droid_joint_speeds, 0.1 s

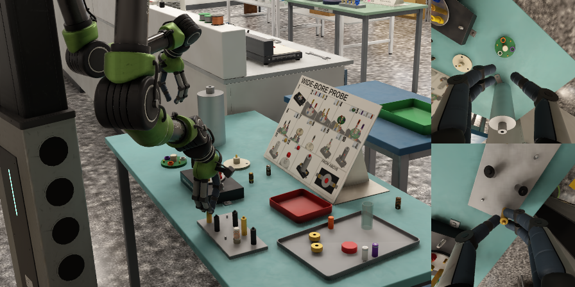R joints -35 -27 94 -21 -30 -148, 284 -103 817, 0 0 -100, -95 -31 0, 5, tips 0 -12 146, 12 9 148, -12 10 148. L joints 5 5 95 -41 -104 -89, 477 326 988, 0 0 -100, -26 97 0, 25, tips 0 22 146, 12 -20 147, -12 -20 147. Torso joints 816. Base. Camera -549 -1254 1511, 56 75 -34, 79 -61 -5

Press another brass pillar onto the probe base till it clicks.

[0.00, 0.00, 0.00, 0.00, 0.00, 0.00, 1.00, 0.000, 0.042, -0.021, 0.000, -0.019, -0.011, 0.000, -0.018, -0.011, 0.00, 0.00, 0.00, 0.00, 0.00, 0.00, 0.80, 0.000, 0.000, 0.000, 0.000, 0.000, 0.000, 0.000, 0.000, 0.000, 0.000, 0.000, 0.000, 0.00]
